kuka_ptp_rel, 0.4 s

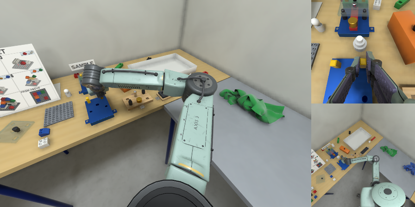R joints 10 98 -84 112 64 -71 -117, 648 447 62, 46 47 -75, 72 -70 0, 13. Torso joints 552. Base. Camera 235 22 485, 69 19 -70, 27 -96 0

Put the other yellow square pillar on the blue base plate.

PTP_REL {A1 0.01, A2 -0.67, A3 -0.80, A4 0.28, A5 -1.06, A6 0.34, A7 0.42}
GRIP(7.0)
